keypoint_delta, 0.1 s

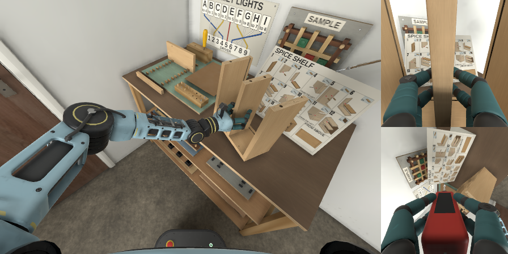R 398 109 245, -1 71 71, -50 61 -62, 29, tips 19 -22 129, 19 23 130, -19 26 130, -19 -25 130. L 209 435 405, 92 1 40, 40 0 -92, 10, tips 19 12 129, 19 -14 130, -19 -14 130, -19 13 130. Base. Head 0 52. Camera 597, 0 79 61, 100 0 0

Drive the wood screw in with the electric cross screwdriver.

R499498496493509491507491510t499536480i503448457m503446456r503554457 L499445500496523506505520487t500464473i500549452m500549453r500452451 B500500500 E499500
